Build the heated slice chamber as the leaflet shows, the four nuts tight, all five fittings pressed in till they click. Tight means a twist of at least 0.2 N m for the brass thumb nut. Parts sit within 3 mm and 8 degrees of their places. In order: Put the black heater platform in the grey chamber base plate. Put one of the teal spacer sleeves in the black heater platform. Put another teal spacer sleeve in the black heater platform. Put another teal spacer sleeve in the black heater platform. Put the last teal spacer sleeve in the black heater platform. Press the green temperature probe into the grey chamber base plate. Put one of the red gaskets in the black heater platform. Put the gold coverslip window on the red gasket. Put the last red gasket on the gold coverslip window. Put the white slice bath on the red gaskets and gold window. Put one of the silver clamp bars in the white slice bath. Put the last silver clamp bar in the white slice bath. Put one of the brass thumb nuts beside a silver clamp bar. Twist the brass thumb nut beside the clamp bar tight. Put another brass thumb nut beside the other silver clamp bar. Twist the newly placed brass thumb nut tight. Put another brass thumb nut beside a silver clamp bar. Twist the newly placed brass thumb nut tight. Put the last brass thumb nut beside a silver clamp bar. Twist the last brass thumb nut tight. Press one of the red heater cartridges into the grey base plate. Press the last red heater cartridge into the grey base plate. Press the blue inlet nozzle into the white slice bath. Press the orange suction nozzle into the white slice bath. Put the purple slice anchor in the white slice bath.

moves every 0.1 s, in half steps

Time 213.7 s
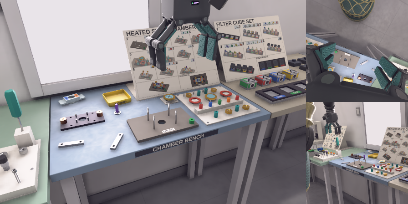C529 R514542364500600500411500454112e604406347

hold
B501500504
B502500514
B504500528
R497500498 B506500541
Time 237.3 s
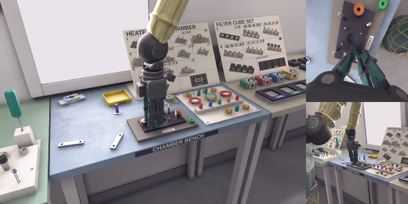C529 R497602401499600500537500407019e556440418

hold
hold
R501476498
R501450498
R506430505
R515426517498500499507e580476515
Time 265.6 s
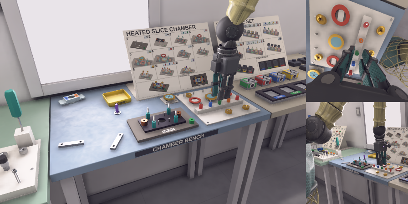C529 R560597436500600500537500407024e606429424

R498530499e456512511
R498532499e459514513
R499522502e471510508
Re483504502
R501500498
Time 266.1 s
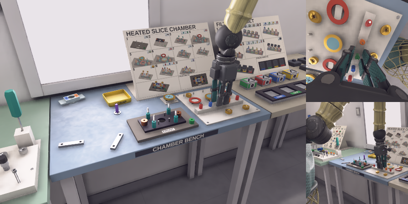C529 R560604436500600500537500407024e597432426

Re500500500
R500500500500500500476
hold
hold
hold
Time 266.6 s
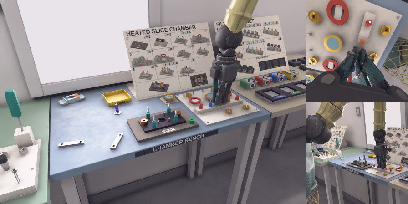C529 R560604436499600500537500407006e597432426

hold
hold
R500484497
R500468497
R498456496e554480484
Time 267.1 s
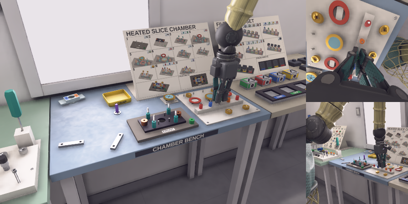C529 R560600436500600500537500407006e601430425

R492452491e552478480
R470458474e514476476
R447468454e470476474
R432482441e434480474
R425494433e419488474
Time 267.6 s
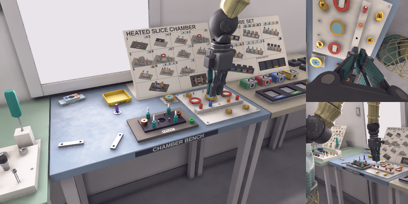C529 R552591429500600501537501407006e599423418

R425500431e414492473
R425502433e417494470
R431506438e419500474
R442514447e423506478
R460524466e433512485
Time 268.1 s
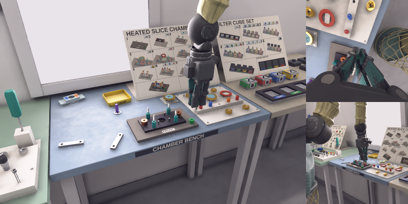C529 R532592411500600501537500407006e575422409

R480532484e444518494
R492526494e462516500
R500516497e476510499
R501508498e488504499
Re496502499
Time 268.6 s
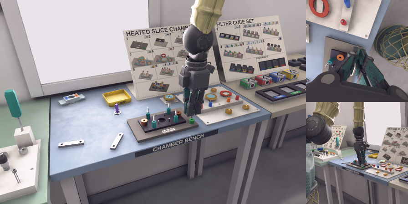C529 R529598408499600500537500407006e565425408

hold
hold
R500502500
R500504500
R500508500
R501510498
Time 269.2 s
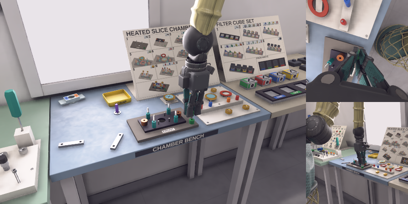C529 R529599408500600500537500407006e564426408

R501514498
R500514500
hold
hold
hold
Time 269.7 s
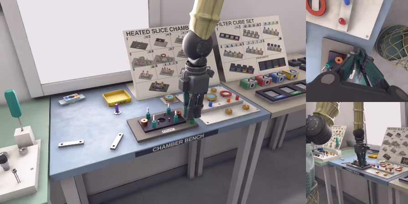C529 R529602408500600500537500407006e560427407

R500506497
R498514499
R500516500
R500516500
hold
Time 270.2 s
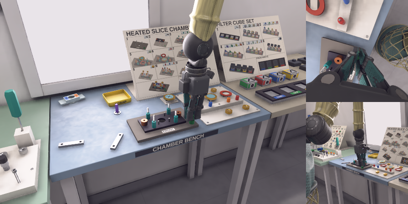C529 R529603408499600500537500407006e557428406

hold
R500504500
R500496500
R500494500
hold
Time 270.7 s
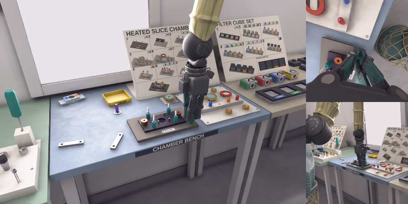C529 R529603408500600500537500407006e559428407

hold
R500492500500500500511
hold
hold
hold
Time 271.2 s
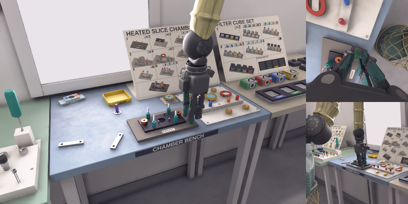C529 R529602408499600500537500407017e560427407

R498502499
hold
hold
hold
R500476500
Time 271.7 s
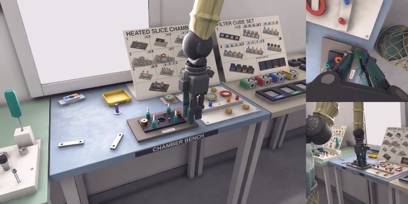C529 R529602408500600500537500407017e560427407

R503452502
R518442516500504500500
R534450534500510500540e610480525
R548472556500514500540
R560494570498516499540
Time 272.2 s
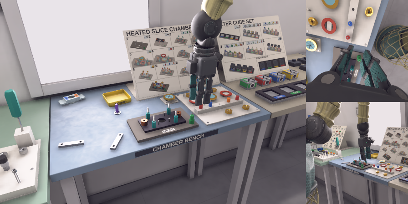C529 R535590416499600500531500405031e584422412

R563504575498516499529
R563508575501516498500
R563508575501516498500
R563506575501516498500e567516525
R566506575501516498500e568516523
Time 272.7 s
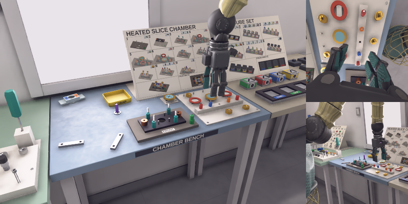C529 R554592438499600499515499401060e605426421

R565506576503516500500e564518519
R563508575503516500500
R561508574501514498500
R558512569501514498500
R551520558501514498500e503510510
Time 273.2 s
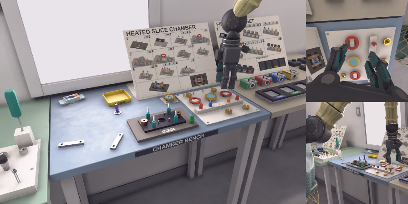C529 R570595457499600499501499400060e622432427

R535526540501512498500e474508510
R515528522502508497500e469512514
R507524508503504500500e474512513
R500516503e484506508
R500508500e489504504
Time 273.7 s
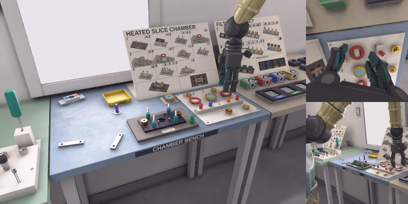C529 R574601462499600500496500400060e618435430

Re494500501
hold
hold
R500514500
R498528499501502498500
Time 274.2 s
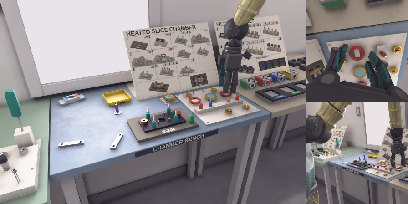C529 R574603462500600500496500400060e616436431

R498530499
R498520499
R501508498
R501502498
hold
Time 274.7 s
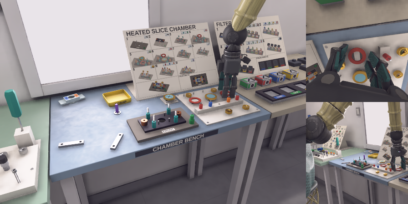C529 R573607462500600501496501400060e611438433

R498500499500500500460
R500498500500500500460
R501498498500500500460
R500498497500500500490
R498500499500500500490
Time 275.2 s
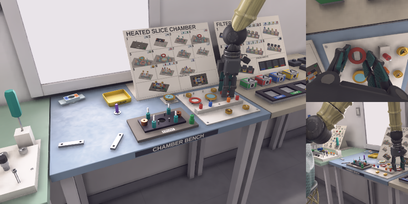C529 R573607462500600501496501400046e611438433

R500500500500500500490
hold
hold
hold
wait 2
R498478499
